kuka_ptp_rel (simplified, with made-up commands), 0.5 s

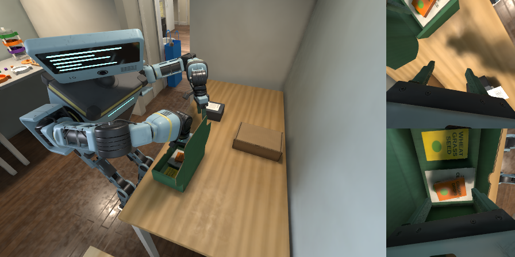R joints 138 3 -113 89 -72 68 160, 478 38 77, 0 1 -100, -99 -16 0, 97. L joints 130 57 -87 117 -86 88 -78, 485 247 174, 15 -9 -98, -65 74 -17, 74. Torso joints 352. Base. Camera 778 -484 780, -32 67 -67, 90 43 1

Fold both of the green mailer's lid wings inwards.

R: PTP_REL {A1 9.11, A2 18.58, A3 -2.53, A4 20.78, A5 -4.50, A6 -3.67, A7 1.34}
R: GRIP(73.7)
L: PTP_REL {A1 -0.44, A2 -4.32, A3 1.63, A4 -11.64, A5 -7.52, A6 -15.35, A7 25.37}
